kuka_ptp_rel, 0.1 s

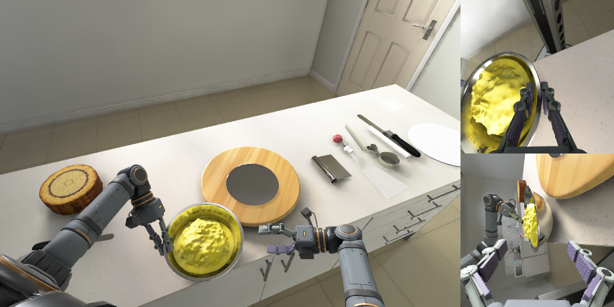R joints 28 -9 40 62 -91 -24, 460 81 999, -26 92 -30, 9 -28 -95, 106. L joints 2 38 73 71 -107 18, 333 341 972, -35 -59 -73, -52 77 -37, 14. Torso joints 939. Camera 127 37 1676, 65 29 -70, 41 -91 0

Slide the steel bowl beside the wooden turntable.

R: PTP_REL {A1 -0.03, A2 -0.02, A3 0.08, A4 -0.05, A5 -0.01, A6 0.06}
R: GRIP(65.9)
L: PTP_REL {A1 0.08, A2 -0.08, A3 -0.06, A4 -0.09, A5 -0.14, A6 0.09}
L: GRIP(45.6)
